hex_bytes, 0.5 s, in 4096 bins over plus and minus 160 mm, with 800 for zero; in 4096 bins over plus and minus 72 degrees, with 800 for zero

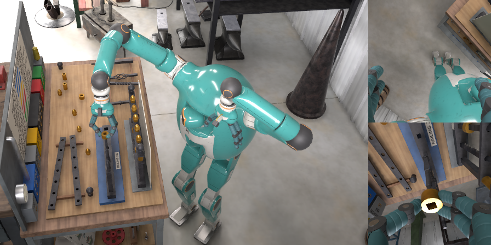R -254 1297 1117, 3 94 -34, 100 -6 -8, 19, tips 0 -17 144, 12 20 146, -12 18 145. L 211 1170 1031, 0 100 0, -78 0 63, 126, tips 0 75 145, 12 -74 147, -12 -74 147. Base. Camera 2446, 4 73 68, 100 -6 0

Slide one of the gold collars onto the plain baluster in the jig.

8767EF942800800800F798007F6817800800800800800800800800800800800800000800800800800800800800800800800800800
